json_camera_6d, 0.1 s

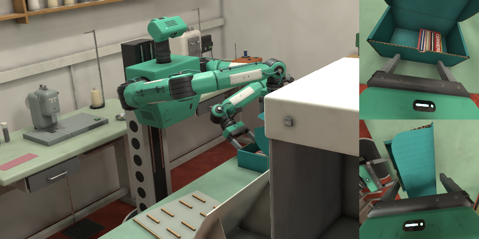R 391 -5 1931, 8 94 33, 73 16 -66, 110. L 307 118 2066, 64 68 -36, -68 28 -67, 100. Base. Camera 1650, -8 -94 -32
{"right": {"position": [0.391, -0.005, 1.931], "rotation": [0.673, -0.297, 0.677, 0.734, 0.164, -0.659], "gripper": 0.110}, "left": {"position": [0.307, 0.118, 2.066], "rotation": [0.357, -0.675, -0.646, -0.682, 0.284, -0.674], "gripper": 0.100}, "base": [0.000, 0.000, 0.000]}

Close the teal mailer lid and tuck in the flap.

{"right": {"position": [0.392, 0.003, 1.934], "rotation": [0.675, -0.298, 0.675, 0.733, 0.161, -0.661], "gripper": 0.110}, "left": {"position": [0.307, 0.118, 2.067], "rotation": [0.356, -0.675, -0.646, -0.682, 0.285, -0.674], "gripper": 0.100}, "base": [0.000, 0.000, 0.000]}
